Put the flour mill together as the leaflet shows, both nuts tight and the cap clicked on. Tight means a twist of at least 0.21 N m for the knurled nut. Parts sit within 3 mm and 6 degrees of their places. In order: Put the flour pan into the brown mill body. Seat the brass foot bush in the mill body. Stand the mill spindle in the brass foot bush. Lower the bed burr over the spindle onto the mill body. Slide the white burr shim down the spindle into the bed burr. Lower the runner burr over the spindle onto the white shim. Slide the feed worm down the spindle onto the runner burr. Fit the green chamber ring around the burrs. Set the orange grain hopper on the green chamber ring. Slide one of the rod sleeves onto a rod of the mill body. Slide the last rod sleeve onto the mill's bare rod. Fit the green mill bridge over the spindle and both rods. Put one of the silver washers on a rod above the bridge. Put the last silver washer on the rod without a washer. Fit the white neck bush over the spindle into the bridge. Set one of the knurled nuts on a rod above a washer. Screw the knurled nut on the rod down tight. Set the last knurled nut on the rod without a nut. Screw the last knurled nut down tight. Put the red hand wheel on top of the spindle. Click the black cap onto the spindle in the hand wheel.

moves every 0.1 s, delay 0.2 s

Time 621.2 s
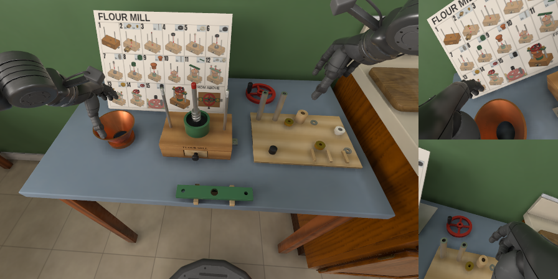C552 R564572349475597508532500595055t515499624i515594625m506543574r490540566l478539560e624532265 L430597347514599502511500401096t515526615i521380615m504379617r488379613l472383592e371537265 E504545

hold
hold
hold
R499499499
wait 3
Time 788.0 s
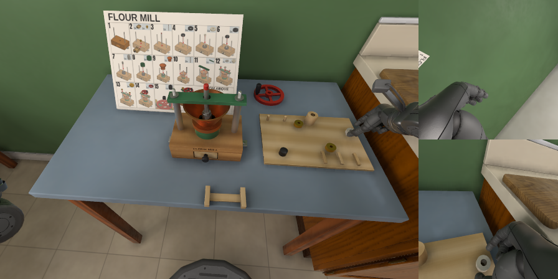C552 R609611347475594524569500572026t515519624i515575626m507544574r490540566l478539559e634547247 L394542300500400500520500402096t515511623i521396625m504395625r488395622l472397603e378591203 E504545

hold
hold
R501506500t500501501i500499500
R502512500t500504500i500495499r500500499
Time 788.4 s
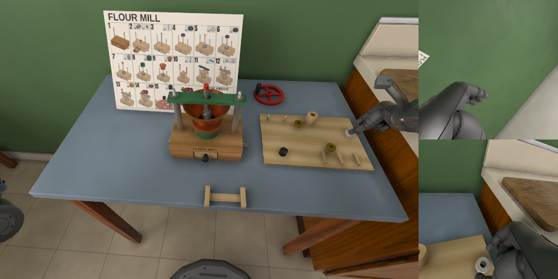C552 R609610347475594524569500572026t515519624i515575626m507544574r490540566l478539559e634546247 L394542300500400500520500402096t515511623i521396625m504395625r488395622l472397603e378591203 E504545

R502516501499501500500t500501500i500499500r500499500
R502513501r500500501
R501509501
hold
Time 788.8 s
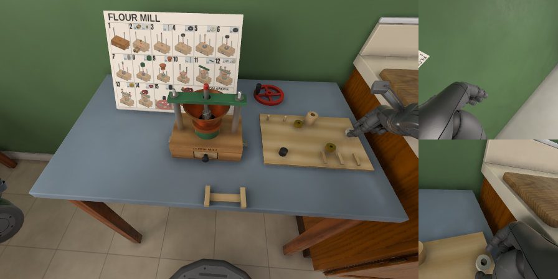C552 R609614348475594524570500572023t515521624i515573625m507544574r490540566l478539559e634547248 L394542300500400500520500402096t515511623i521396625m504395625r488395622l472397603e378591203 E504545

hold
Rt500502500i500496500r500500499
Rt500504500i500494500
Rt500504500i500494500
Rt500504500i500494500
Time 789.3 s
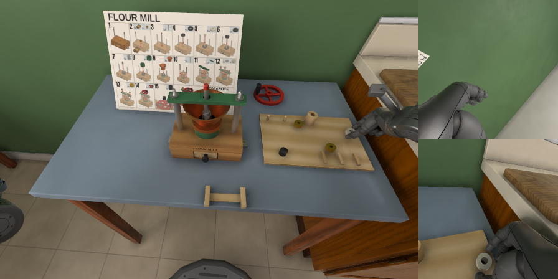C552 R609616348475594523570500571022t515521624i515572626m507544574r490540566l478539559e634548249 L394542300500400500520500402096t515511623i521396625m504395625r488395622l472397603e378591203 E504545

Rt500504500i500494500
Rt500504500i501494500
Rt500501500
Rt500505499i501493498
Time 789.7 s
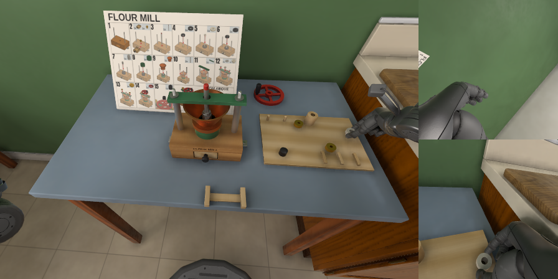C552 R609616348475594523570500571014t515525624i515565626m507544574r490540566l478539559e634548249 L394542300500400500520500402096t515511623i521396625m504395625r488395622l472397603e378591203 E504545

Rt501512497i502487496m500500497r500500497l501501498
Rt501518495i502483494
Rt502517495m500500497r500500497l501501497
Rt502518495i502483494m500500497r500500497
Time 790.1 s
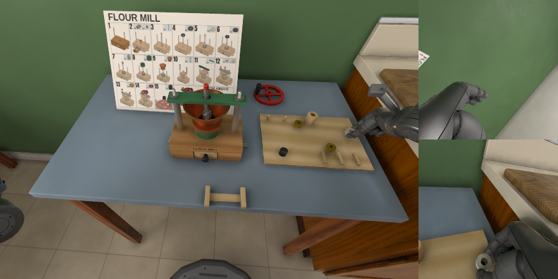C552 R609616348475594523570500571012t515526624i516562626m507544572r490540564l479539558e634548249 L394542300500400500520500402096t515511623i521396625m504395625r488395622l472397603e378591203 E504545

Rm500500497l500500498
Rm500500497r500500497l500500498
hold
Rm500500497r500501497l500501498
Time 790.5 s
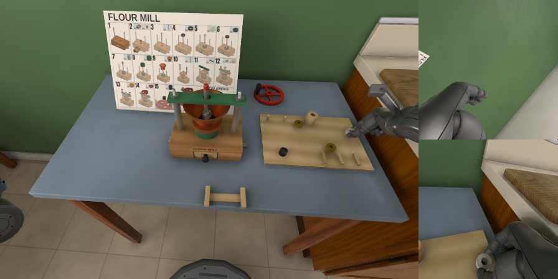C552 R609616348475594523570500571012t515527624i515562626m507544569r490540561l479540556e634548249 L394542300500400500520500402096t515511623i521396625m504395625r488395622l472397603e378591203 E504545

R500495500
R499488500m500500497r500501498l500501498
R495480500500499500500
R487476500500497500500m500501498r500501498l500501498
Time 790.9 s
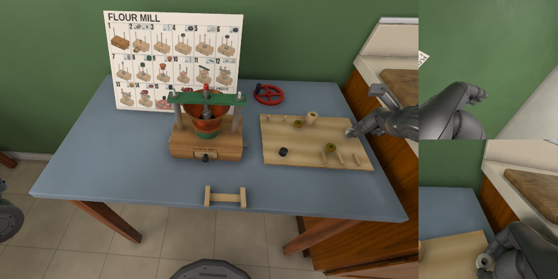C552 R609615348476594523570500571012t515527624i515562626m507544565r490541558l478541553e634548249 L394542300500400500520500402096t515511623i521396625m504395625r488395622l472397603e378591203 E504545

R477474499500494500500
R466474498500492500500
R459473498500491500500
R456474498500491500500
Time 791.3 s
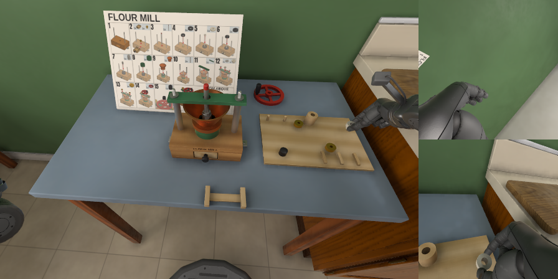C552 R604606347474594523566500575012t515527624i515562626m507545563r490542556l478542551e634546248 L394542300500400500520500402096t515511623i521396625m504395625r488395622l472397603e378591203 E504545

R456474498500490500500e494488514
R457475498500490500500e494485514
R456474498500490500500
R456474498500490500500
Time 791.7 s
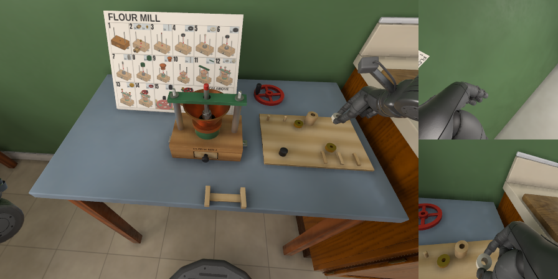C552 R588597346472594519557500582012t515527624i515562626m507545563r490542556l478542551e633543251 L394542300500400500520500402096t515511623i521396625m504395625r488395622l472397603e378591203 E504545

R456474498499490500500
R456473498500490501500
R457474498500490501500
R456474498500490500500e486482519
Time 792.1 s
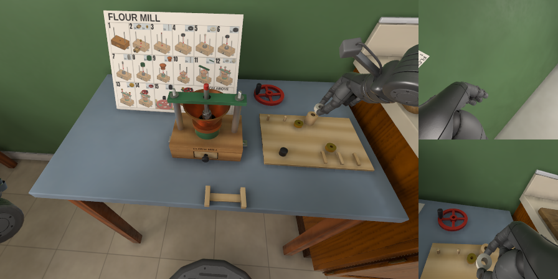C552 R569586345470594515545500589012t515527624i515562626m507545563r490542556l478542551e629536259 L394542300500400500520500402096t515511623i521396625m504395625r488395622l472397603e378591203 E504545

R456474497500490500500e482480521
R456474497500490500500
R457474497500490501500
R457474498500490500500
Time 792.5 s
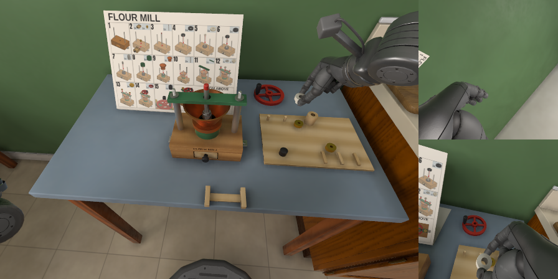C552 R554577344468594512534500594012t515527624i515562626m507545563r490542556l478542551e624531265 L394542300500400500520500402096t515511623i521396625m504395625r488395622l472397603e379591203 E504545

R457474498500490500500
R457474498500490500500
R457474498500491501500e477480516
R457474498500491501500
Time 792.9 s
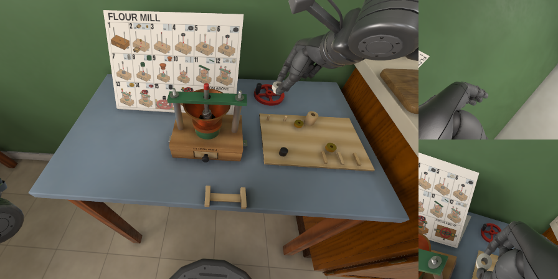C552 R536566343467594507520500598012t515527624i515562626m507545563r490542556l478542551e615523274 L394542300500400500520500402096t515511623i521396625m504395625r488395622l472397603e379591203 E504545

R457477498500491501500t503518495r499501500
R459484499500493500500
R461493500500495500500
R461501501
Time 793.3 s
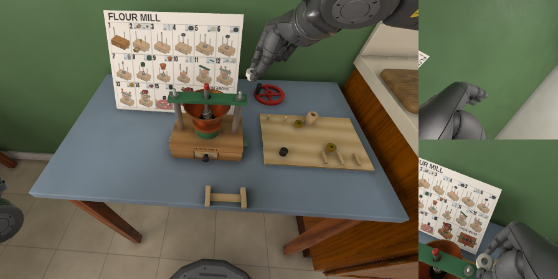C552 R520558342466594503509500600012t515527624i515562626m507545563r490543556l478542551e605517280 L394542300500400500520500402096t515511623i521396625m504395625r488395622l472397603e379591203 E504545

R463506502
R464508503
R470507503e474495513
R478505502
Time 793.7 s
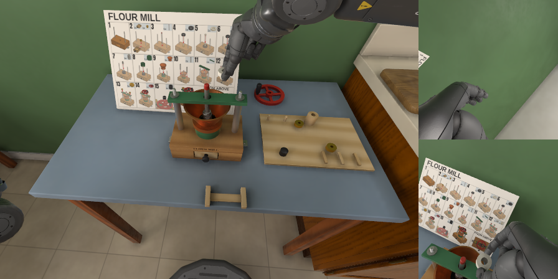C552 R507559342466594502507500600012t516527624i515562626m507545563r490543556l478542551e597515286 L394542300500400500520500402096t515511623i521396625m504395625r488395622l472397603e379591203 E504545

R488503500
R495501499
R499500500
hold
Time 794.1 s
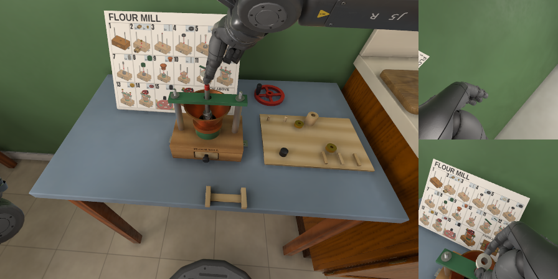C552 R499561343466594502507500600012t516527624i515562626m507545563r490543556l478542551e589514290 L394542300500400500520500402096t515511623i521396625m504395625r488395622l472397603e379591203 E504545

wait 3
R502499499
R503499499
hold
hold
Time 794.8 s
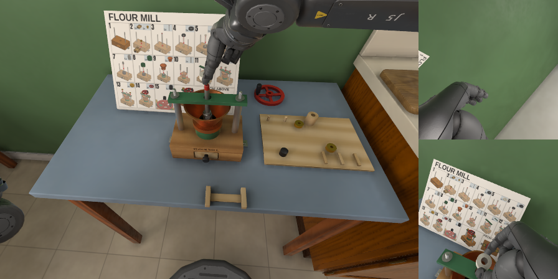C552 R499561343466594502507500600012t516527624i515562626m507545563r490543556l478542551e589514290 L394542300500400500520500402096t515511623i521396625m504395625r488395622l472397603e379591203 E504545

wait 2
R501501500
R501504500501500499500
R501506499
R501505499
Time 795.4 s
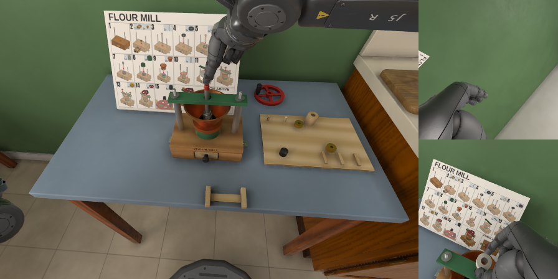C552 R499562343466594502507500600012t516527624i515562626m507545563r490543556l478542551e589514290 L394542300500400500520500402096t515511623i521396625m504395625r488395622l472397603e379591203 E504545

R501505499
R501505500
R501505500
R501505500
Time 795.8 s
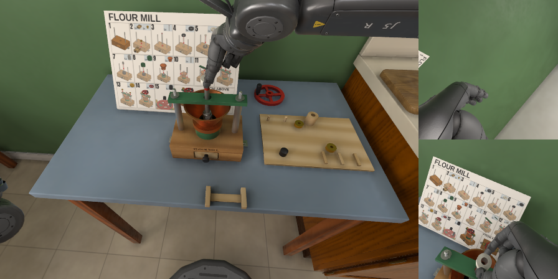C552 R499564343467594503507499600012t516527624i515562626m507545563r490543556l478542551e589515290 L394542300500400500520500402096t515511623i521396625m504395625r488395622l472397603e379591203 E504545

R501506499
R502506499
R502506500
R502506500
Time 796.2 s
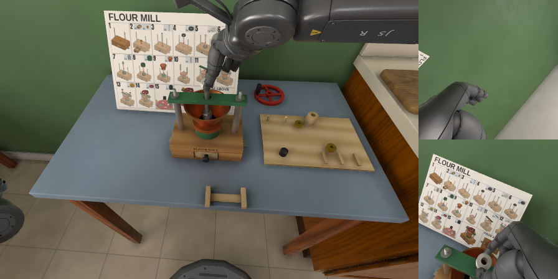C552 R499567343467594503507499600012t516527624i515562626m507545563r490543556l478542551e589516291 L394542300500400500520500402096t515511623i521396625m504395625r488395622l472397603e379591203 E504545

R501506500
R501506499
R501506499
R502506499
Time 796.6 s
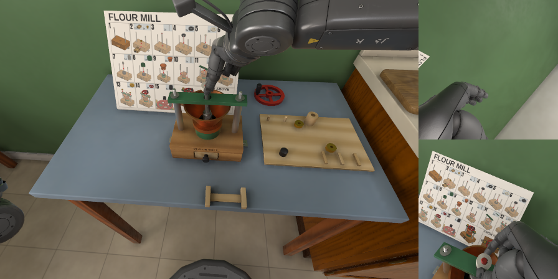C552 R499569343467594503507499600012t516527624i515562626m507545563r490543556l478542551e589517291 L394542300500400500520500402096t515511623i521396625m504395625r488395622l472397603e379591203 E504545

R502505500
R502505500
R501505501
R501504501
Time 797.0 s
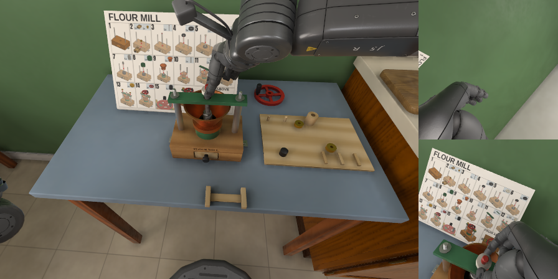C552 R500571343467594503507499600012t516527624i515562626m507545563r490543556l478542551e589518292 L394542300500400500520500402096t515511623i521396625m504395625r488395622l472397603e379591203 E504545

hold
R500501500
R500500499
hold
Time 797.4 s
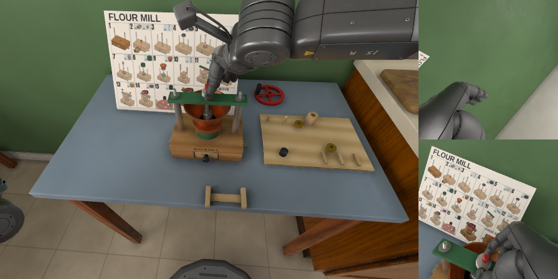C552 R500573343467594503507499600012t516527624i515562626m507545563r490543556l478542551e589519292 L394542300500400500520500402096t515511623i521396625m504395625r488395622l472397603e379591203 E504545

R501500498
hold
hold
R502499499
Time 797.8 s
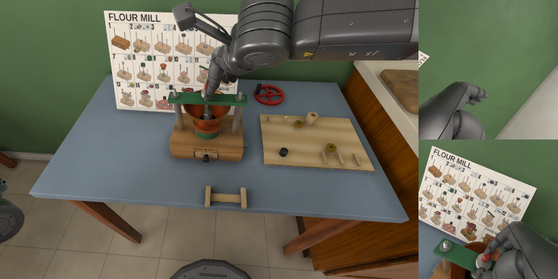C552 R499573343467594503507499600012t516527624i515562626m507545563r490543556l478542551e589519292 L394542300500400500520500402096t515511623i521396625m504395625r488395622l472397603e379591203 E504545

hold
R503499500
R502500501t501517495
hold
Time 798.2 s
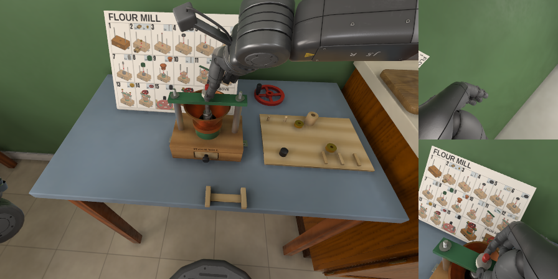C552 R500573343467594503507499600012t516527624i515562626m507545563r490543556l478542551e589519292 L394542300500400500520500402096t515511623i521396625m504395625r488395622l472397603e379591203 E504545

R500500501
hold
R500499500
R500499499
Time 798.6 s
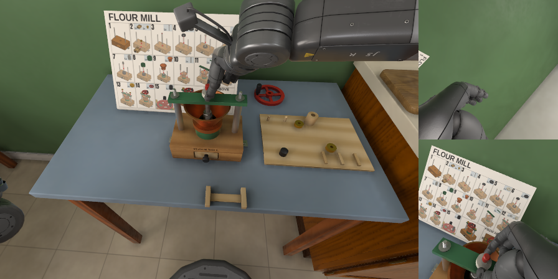C552 R500573343467594503507499600012t515527624i515562626m507545563r490543556l478542551e589519292 L394542300500400500520500402096t515511623i521396625m504395625r488395622l472397603e379591203 E504545

R500499498
hold
R501501499
R502502499
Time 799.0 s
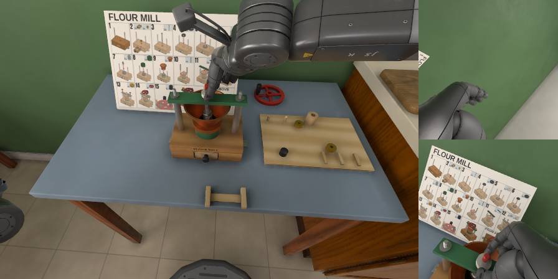C552 R499573343467594503507499600012t515527624i515562626m507545563r490543556l478542551e589519292 L394542300500400500520500402096t515511623i521396625m504395625r488395622l472397603e379591203 E504545

R502504499
R502504500
hold
R501501500
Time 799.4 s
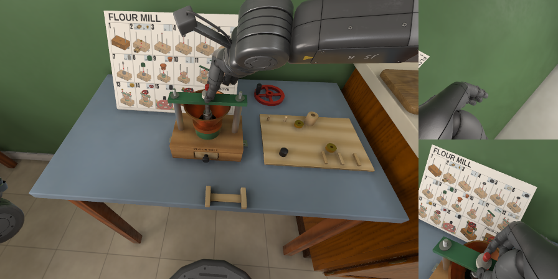C552 R500574343467594503507499600012t515527624i515562626m507545563r490543556l478542551e589520292 L394542300500400500520500402096t515511623i521396625m504395625r488395622l472397603e379591203 E504545

hold
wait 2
Rt501513497i502487496
Rt501504499i501495499
Rt500499500i500501500
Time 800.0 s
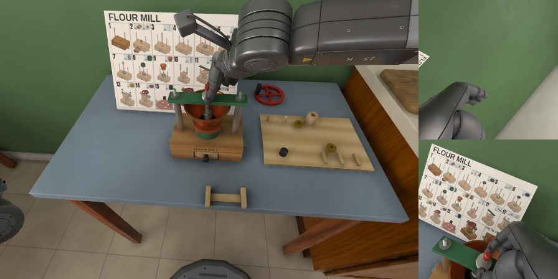C552 R500575343467594503507499600012t515527624i515562626m507545563r490543556l478542551e589520293 L394542300500400500520500402096t515511623i521396625m504395625r488395622l472397603e379591203 E504545

Rt500499500i500501500
Rt500499500i500502500
Rt500498500i500502500
Rt500494500i500507500m500500502r500499501l500499501
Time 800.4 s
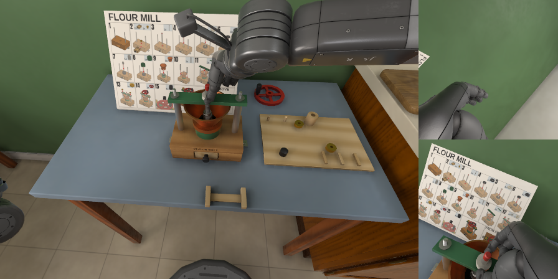C552 R500575343467594503507499600015t515525624i515564626m507545563r490543556l478542551e589520293 L394542300500400500520500402096t515511623i521396625m504395625r488395622l472397603e379591203 E504545

Ri500509499m500501504r500497503
Rt500498500i500506499m499498507r500498506l501498505
Rt500501500i500502500m499498508l501499503
Rl501499505
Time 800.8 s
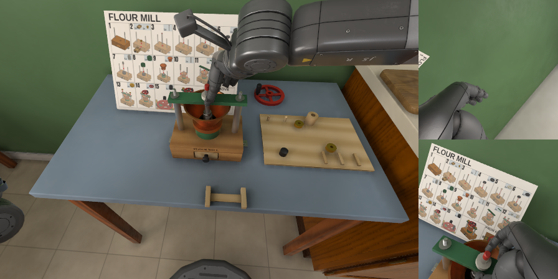C552 R500575343467594503507499600024t515520624i515572625m507545566r490540558l478541552e589520293 L394542300500400500520500402096t515511623i521396625m504395625r488395622l472397603e379591203 E504545

Rm500500504r500500502l500499504
R501498500r500500502l500499504
R502492500r500500502
R505486500r500500502l501500501
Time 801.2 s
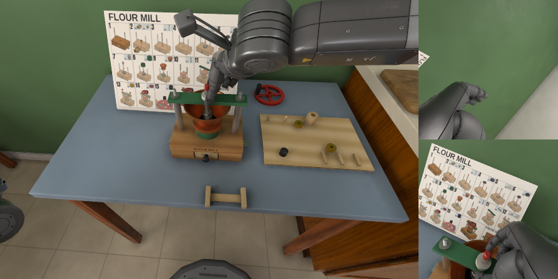C552 R500575343467594503507499600022t515521624i515573626m506543573r490540563l478539558e589520293 L394542300500400500520500402096t515511623i521396625m504395625r488395622l472397603e379591203 E504545

R515482499r500500502
R527483497t500497500i500502500
R539490496500500499500e531497480
R545499495500500497500
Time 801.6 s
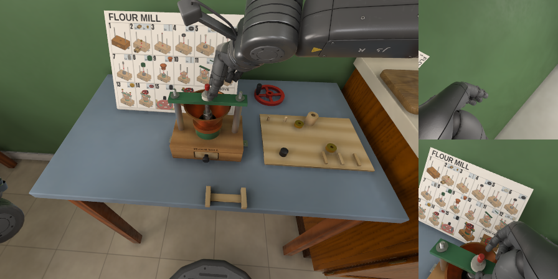C552 R504570343467594503507499600023t515521624i515573626m506543574r490540566l479539560e594519290 L394542300500400500520500402096t515511623i521396625m504395625r488395622l472397603e379591203 E504545

R550511495500500495500
R552519495499500494500
R554523495499500494500
R556524494499500493500
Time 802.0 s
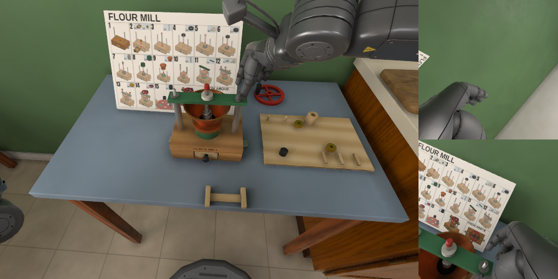C552 R519571341471596504507499600026t515518624i515575626m506543574r490540566l479539560e603519284 L394542300500400500520500402096t515511623i521396625m504395625r488395622l472397603e379591203 E504545

R556524494499500493500e531514473
R555523494499500493500e528513472
R555523494499500493500e526513471
R554524494499500493500
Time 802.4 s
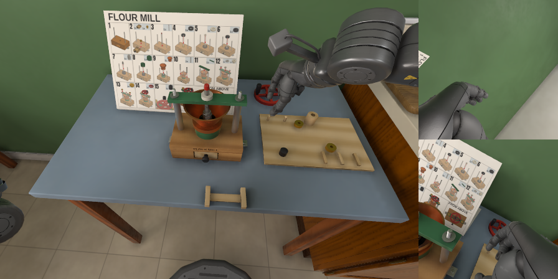C552 R540580339479598502507499600026t515518624i515575626m506543574r490540566l479539560e616526275 L394542300500400500520500402096t515511623i521396625m504395625r488395622l472397603e379591203 E504545

R555524494499500493500
R555525494499500493500
R554525494499500493500
R552526495499500493500
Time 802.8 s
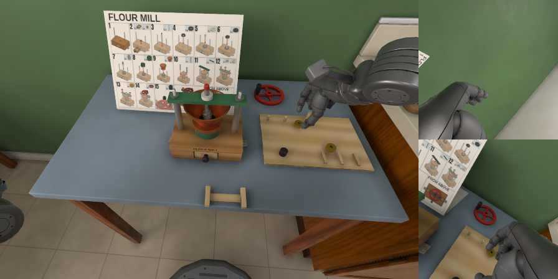C552 R563591337489599501507500600026t515518624i515575626m506543574r490540566l479539560e627534260 L394542300500400500520500402096t515511623i521396625m504395625r488395622l472397603e378591203 E504545

R550527495499500493500
R547527496500500494500
R536527496500500495500
R524526498e504507491
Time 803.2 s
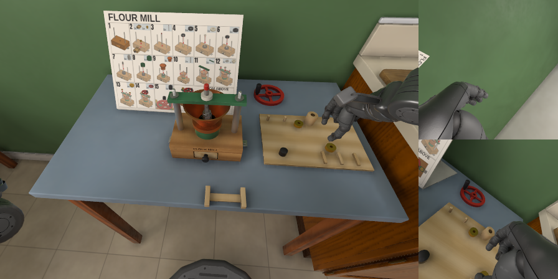C552 R582601335497600500507500600026t515518624i515575626m506543574r490540566l479539560e633541250 L394542300500400500520500402096t515511623i521396625m504395625r488395622l472397603e378591203 E504545

R511522499
R504516500
R500509500
hold
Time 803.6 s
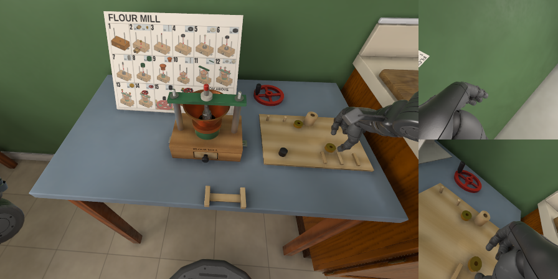C552 R589609334500600500507500600026t515518624i515575626m506543574r490540566l479539560e634543248 L394542300500400500520500402096t515511623i521396625m504395625r488395622l472397603e378591204 E504545

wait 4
R499500501
hold
R499500501
hold
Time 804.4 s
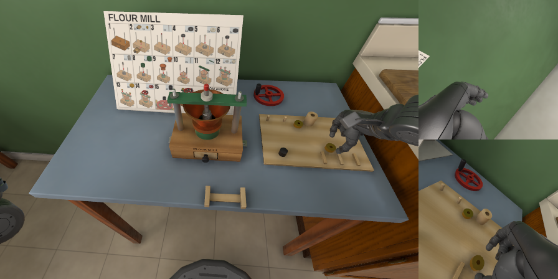C552 R589611334500600500507500600026t515518624i515575626m506543574r490540566l479539560e634543248 L394542300500400500520500402096t515511623i521396625m504395625r488395622l472397603e378591204 E504545

hold
R500506501
R500512501
R500516501
R500514501500500499500
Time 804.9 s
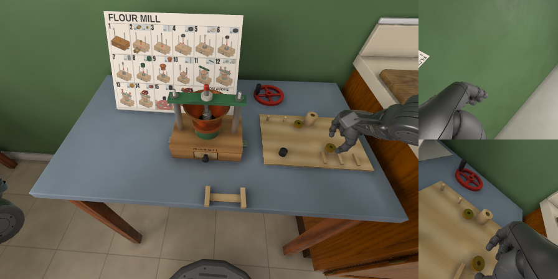C552 R588611334500600500507500600026t515518624i515575626m506543574r490540566l479539560e634544249 L394542300500400500520500402096t515511623i521396625m504395625r488395622l472397603e378591204 E504545

R500509500
R500504500
hold
Rt500503500i500497500
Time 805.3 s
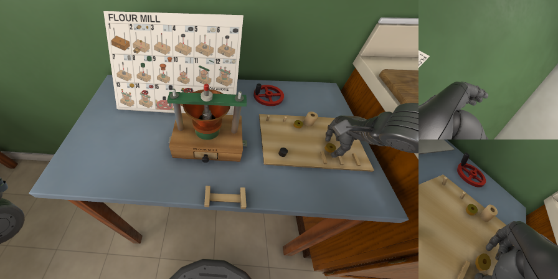C552 R588617335500600500507500600026t515518624i515575626m506543574r490540566l479539560e633545250 L394542300500400500520500402096t515511623i521396625m504395625r488395622l472397603e378591204 E504545

Rt500505500i500495500
Rt500505500i500495500
Rt500504500i500495500
Rt500504500i500495500
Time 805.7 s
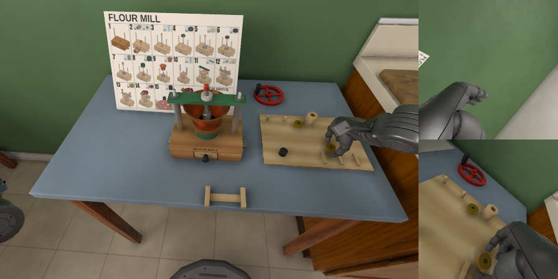C552 R588617334500600500507500600021t515522624i515571626m506543574r490540566l479539560e633545250 L394542300500400500520500402096t515511623i521396625m504395625r488395622l472397603e378591204 E504545

Ri500495500
Rt500504500i500494500
Rt500504500i500494500
Rt500503499i500495498
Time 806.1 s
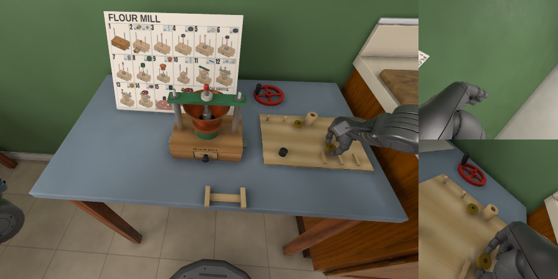C552 R588617334500600500507500600015t515525624i516567626m506543574r490540566l479539560e633545250 L394542300500400500520500402096t515511623i521396625m504395625r488395622l472397603e378591204 E504545

Rt500510497i501490496m500500497r500500498l500501498
Rt501517495i502484494r500500497l501500497
Rm500500497l501500497
Rt502517495m500500497r500500497l501500497
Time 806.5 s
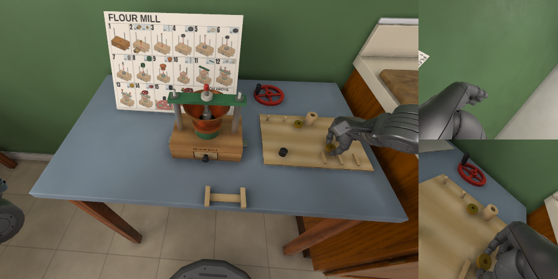C552 R588617334500600500507500600013t515526624i515564625m506544574r490540565l479539559e633545250 L394542300500400500520500402096t515511623i521396625m504395625r488395622l472397603e378591204 E504545

Rm500500497r500500497
Rm500500497l500500498
Rt502516496m500500497r500501497l500500498
hold
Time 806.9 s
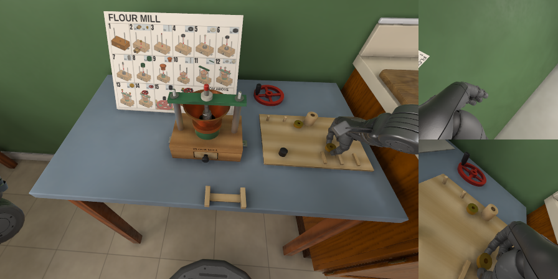C552 R588617334500600500507500600011t515527624i515563625m506544569r490540561l479539555e633545250 L394542300500400500520500402096t515511623i521396625m504395625r488395622l472397603e378591204 E504545

Rm500500497r500501497l500501498
R500495500
R499488500m500500497r500501498l500501498
R495481502
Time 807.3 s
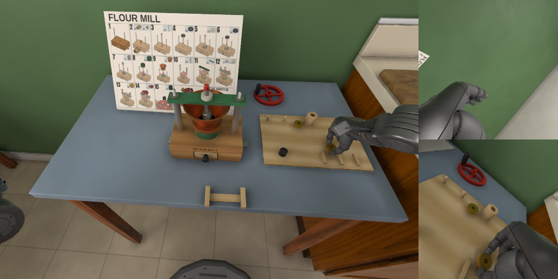C552 R588617334500600500507500600011t515527624i515563625m506544565r490541558l479540553e633545250 L394542300500400500520500402096t515511623i521396625m504395625r488395622l472397603e378591204 E504545

R488477504500498500500
R477474508500496500500m500501499r500501499l500501499
R467474511500493500500e490483523
R459475514500492500500
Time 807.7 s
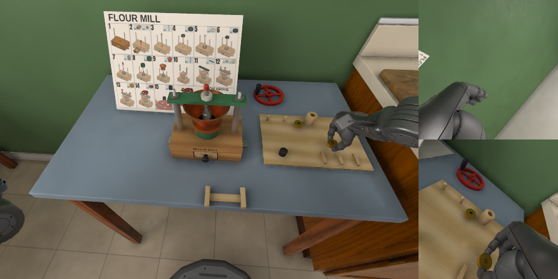C552 R587611335500600500506500600011t515527624i515563625m507544563r490542556l478541551e633543251 L394542300500400500520500402096t515511623i521396625m504395625r488395622l472397603e378591204 E504545

R457475515500491500500
R457475515499491500500
R457475515500491500500
R457476514500491501500
